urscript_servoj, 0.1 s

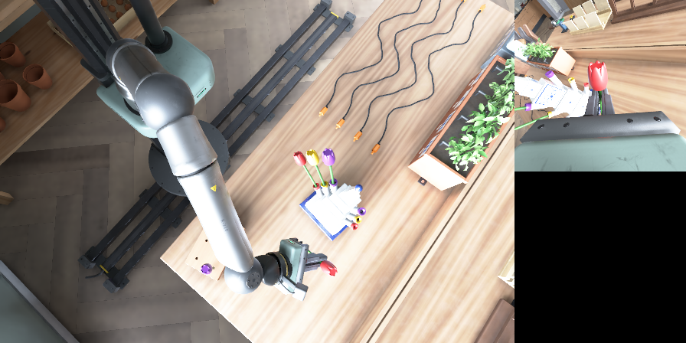R joints 12 47 -12 79 -104 -60 97, 737 -75 220, 54 61 -58, 45 -79 -41, 5. Torso joints 540. Base. Camera 632 -172 1038, -18 20 -96, 77 64 -1
servoj([0.2140, 0.8117, -0.2171, 1.3848, -1.8161, -1.0510, 1.6906])
rq_move(244)
set_torso([0.540])
set_base([0.000, 0.000, 0.0000])

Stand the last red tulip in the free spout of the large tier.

servoj([0.1571, 0.9064, -0.2274, 1.1987, -1.8687, -1.0811, 1.8741])
rq_move(255)
